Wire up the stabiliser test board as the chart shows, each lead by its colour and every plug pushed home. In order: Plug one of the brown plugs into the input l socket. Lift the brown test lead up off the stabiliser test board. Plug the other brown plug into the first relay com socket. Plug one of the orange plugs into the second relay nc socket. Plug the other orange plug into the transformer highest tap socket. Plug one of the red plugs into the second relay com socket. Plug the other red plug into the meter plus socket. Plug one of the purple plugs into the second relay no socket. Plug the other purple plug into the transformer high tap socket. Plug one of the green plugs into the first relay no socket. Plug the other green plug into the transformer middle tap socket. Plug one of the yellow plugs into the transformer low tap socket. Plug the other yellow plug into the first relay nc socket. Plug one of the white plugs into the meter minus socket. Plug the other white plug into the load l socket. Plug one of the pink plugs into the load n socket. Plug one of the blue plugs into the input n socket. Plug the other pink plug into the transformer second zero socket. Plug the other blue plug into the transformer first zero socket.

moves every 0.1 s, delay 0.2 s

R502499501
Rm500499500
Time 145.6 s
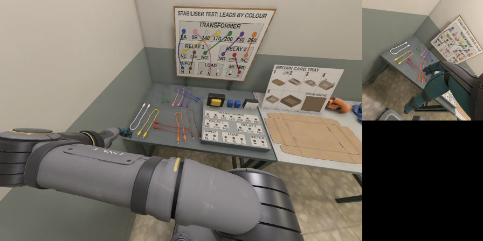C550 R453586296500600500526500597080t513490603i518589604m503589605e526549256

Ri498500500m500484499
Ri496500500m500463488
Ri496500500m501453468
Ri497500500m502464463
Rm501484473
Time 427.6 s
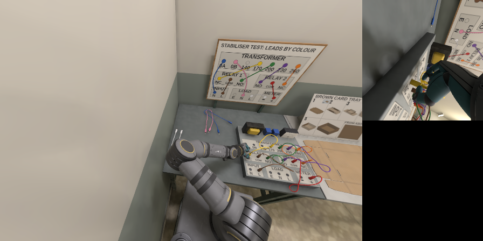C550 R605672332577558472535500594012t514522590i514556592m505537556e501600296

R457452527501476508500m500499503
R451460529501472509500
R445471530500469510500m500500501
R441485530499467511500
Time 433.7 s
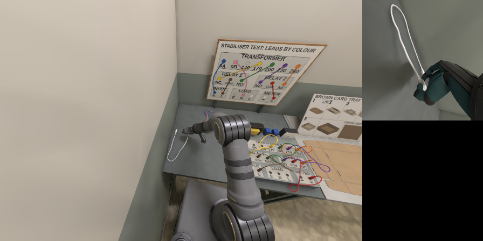C550 R516679371503591541400500507002t515528590i516548591m505538553e539573305

R527520478t501511495
R516523486t501509496i501492496
R508521494t501505498i501495498m500500499
R503516498t501504498i501497499
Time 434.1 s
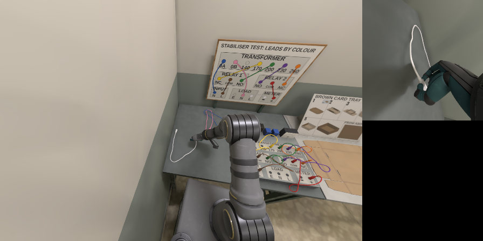C550 R527684361497591541400500494002t515529590i515548591m505538553e546573305

R501511500t500504498
R501507500
R501505499t500506498i501495498
hold
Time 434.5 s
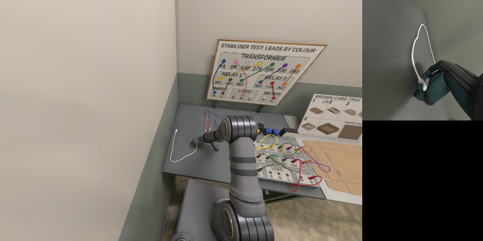C550 R528689360497591540400500494002t515528590i516549591m505538552e547577308

hold
hold
R500499500t500504498i500496498
R499498500t500501499i500498499
Rt500499500i500501500
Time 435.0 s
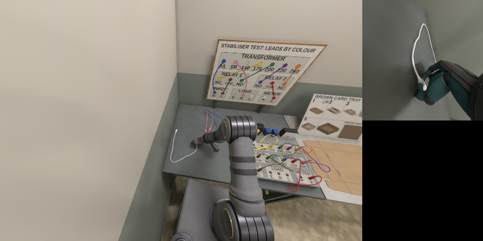C550 R528690360497591540400500494002t515529590i516549591m505538552e547578309

Rt500499500
R501499499t500498500i500502500
R501495499t500498500i500502500
R501484499t500494500i500507500m500500502
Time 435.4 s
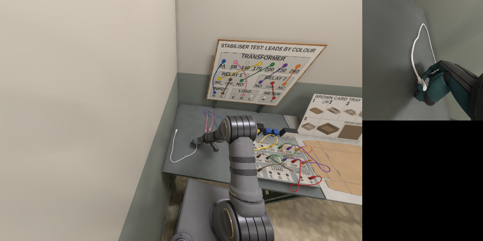C550 R528690360497591540400500494004t515527591i516550592m505538552e547578309

R500473500500501501500t499495500i499506500m500499505
R500466499500506504500t500497500m500500506
R500467498500513508500m500500505
R501473498501521512500m500500505
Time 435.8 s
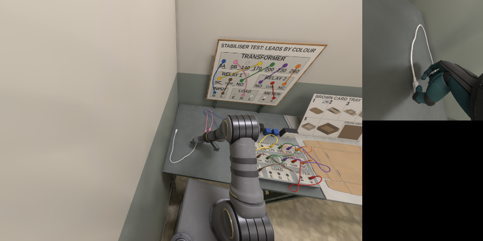C550 R528685360497591540400499494011t515522590i516556592m505537554e547574306

R501481498501526515500m500499504
R501487498501529517500t499500500
R501490498501529517500
R501491498500529517500e501496496
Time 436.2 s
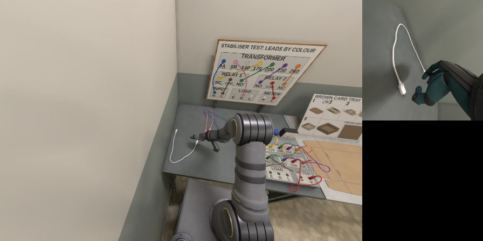C550 R528675359495591542402486517012t515522590i515557592m505537561e549567301

R501492498500528517500
R500492499500529518500
R501491499500530518500
R501491499499530518500
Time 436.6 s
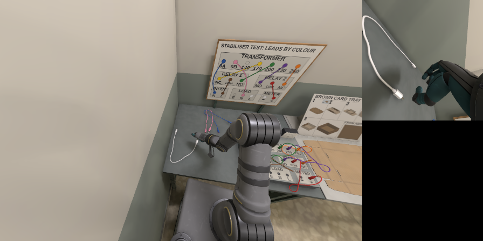C550 R528672358491589545420467550012t514522590i515557592m505536562e551565299

R501492498499529518500
R500493498499528517500
R501493498499528517500
R501492497499530518500
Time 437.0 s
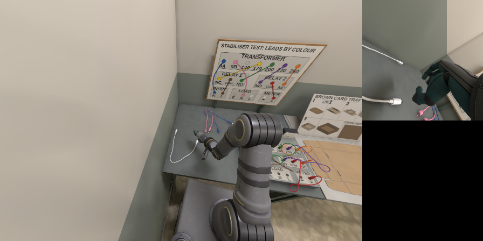C550 R528668358488587548453453575012t514522590i515557592m505536562e550564298

R500492497498531519500
R500493496498531518500
R500495495498530517500
R499499494498529517500
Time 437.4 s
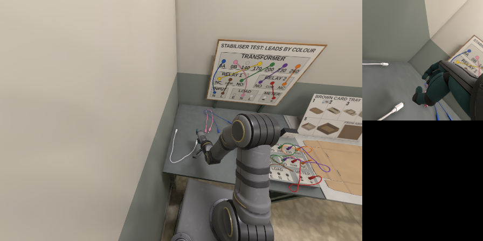C550 R527666357486585551495448585012t514522590i515557592m505536562e548563297

R499502494497529517500
R500505495497530516500
R500506496497531516500
R500508496496531516500
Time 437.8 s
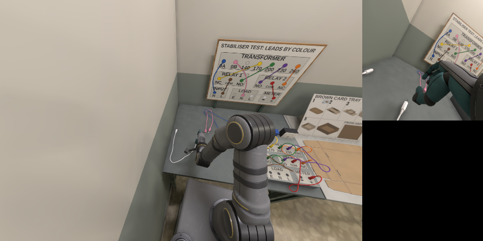C550 R527665355487584553537455581012t514522590i515557592m505536562e544563297

R499508497496530516500
R499508497496529515500
R499508497496529514500
R500508497496529514500
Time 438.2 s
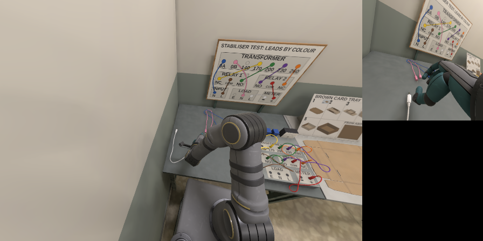C550 R527668354490584554573469561012t514522590i515557592m505536562e542565299

R500509497495530514500
R500510497495531514500
R499512497494529513500
R499517496496520509500
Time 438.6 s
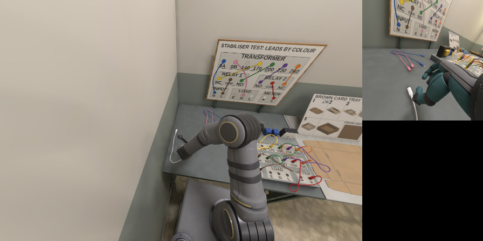C550 R526671353495585552594487530012t514522590i515557592m505536562e541568302

R500520495498511504500
R500516496
R501508498
R501502499
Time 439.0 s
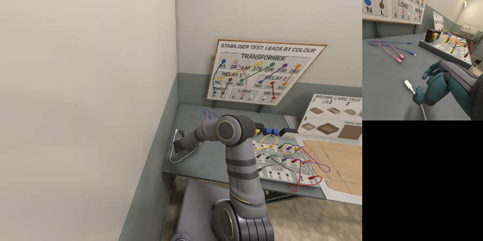C550 R526677351499587549600500503012t514522590i515557592m505536562e541573305

hold
hold
R503505508499505502500
R506511516498511503500
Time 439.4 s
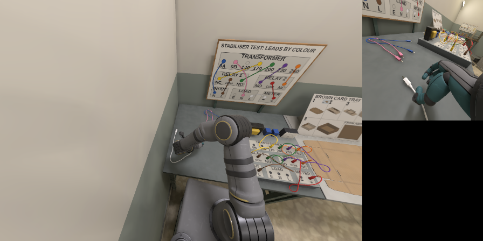C550 R526679351499587549600500502012t514522590i515557592m505536562e540575306

R507516522497516504500
R507518521498517504500
R506519517499514503500
R505520511499509502500
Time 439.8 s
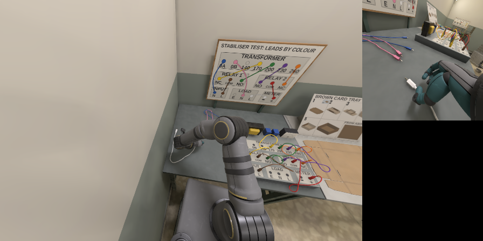C550 R528683356503589546599503488012t514522590i515557592m505536562e541579309

R503517506
R501514502500501501500
hold
hold
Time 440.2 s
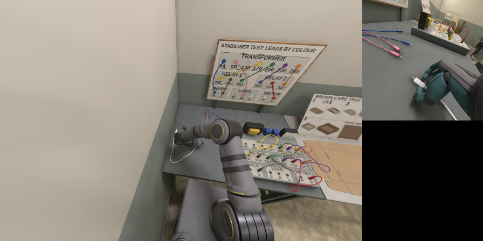C550 R529690360506589544597505477012t514522590i515557592m505536562e541588313

Ri499500500
hold
hold
Rt501505500i501495500
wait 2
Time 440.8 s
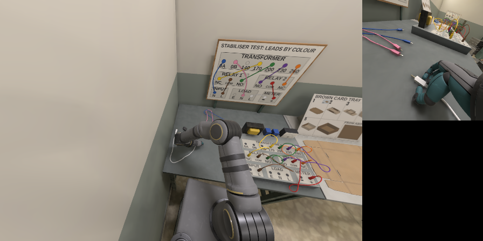C550 R529691360505589545597505478012t514522590i514557591m505536562e540589313

R501500500i500495500
Rt500501500i500495500
R501500500t500501500i500495500
Rt500500499i500498499
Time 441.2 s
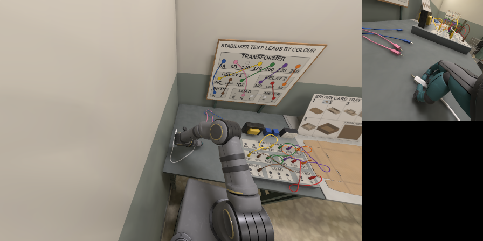C550 R529691360505589545597505478004t515527591i515551592m505536562e540589313

Rt500505497i501495497m500500498
Rt501510495i502491494m500500497
Rt501507497i501494497
Rt501505499i501496499m500500497
